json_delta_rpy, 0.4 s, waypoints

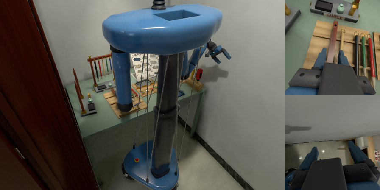R -2 -636 1222, -61 -47 -64, -71 -3 70, 94. L 423 143 888, 70 1 -71, 2 -100 0, 38. Base. Camera -793 554 1851, 69 -38 -61, -49 -87 -1

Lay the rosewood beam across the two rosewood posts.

{"right": {"position": {"x": -0.7, "y": 0.1, "z": 0.0}}, "left": {"position": {"x": 18.5, "y": 0.8, "z": -44.1}, "rotation": {"roll": -0.1, "pitch": 0.0, "yaw": -0.5}}, "base": {"forward": 0.1, "left": -0.2, "turn_left": 0.0}}
